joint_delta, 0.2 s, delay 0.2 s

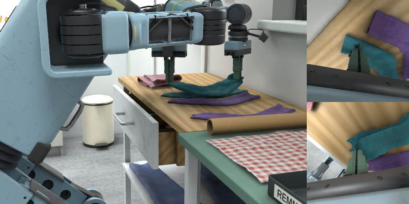R joints 126 -11 -86 86 91 -94 33, 401 146 842, 1 -1 -100, 90 -45 1, 2. L joints 125 20 -85 67 88 -94 -5, 640 130 843, 1 -2 -100, -79 -62 0, 3. Torso joints 286. Base. Camera -18 -1200 1085, 25 94 -22, 97 -26 0

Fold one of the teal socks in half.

R464480470476468527496528 L466510491503478521491527 B500500500
